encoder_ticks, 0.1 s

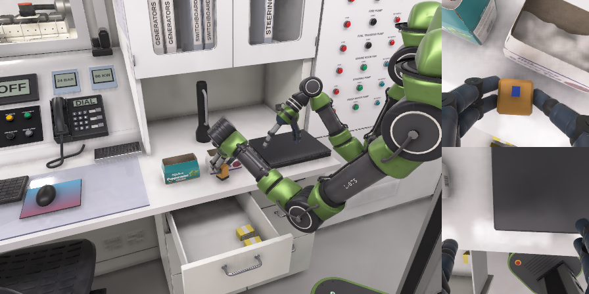R joints 10 3 139 36 -107 139, 454 -219 297, 15 -1 -99, -63 -77 -8, 126, tips 0 -75 146, 12 74 147, -12 74 147. L joints -18 26 92 43 -97 88, 626 -43 241, 37 -18 -91, -43 -90 0, 31, tips 0 24 145, 12 -24 146, -12 -24 146. Torso joints 506. Camera 193 867 903, 38 -78 -50, -91 -42 -2
2156,2080,3630,2460,835,3630,126,0,-75,146,12,74,147,-12,74,147,1843,2342,3097,2540,941,3044,31,0,24,145,12,-24,146,-12,-24,146,506

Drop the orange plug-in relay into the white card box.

2156,2079,3630,2460,835,3630,126,0,-75,146,12,74,147,-12,74,147,1849,2335,3161,2554,923,3044,16,0,13,141,12,-13,143,-12,-14,143,506
